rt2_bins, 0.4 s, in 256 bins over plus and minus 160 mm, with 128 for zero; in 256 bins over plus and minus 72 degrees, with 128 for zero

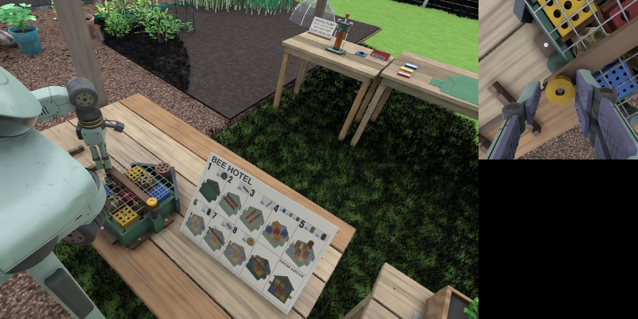R 420 190 163, 0 0 -100, -67 -74 0, 38. Base. Camera 80 -493 821, 65 34 -68, 54 -83 10

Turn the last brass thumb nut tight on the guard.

0 126 127 128 128 128 210 175 128 128 128
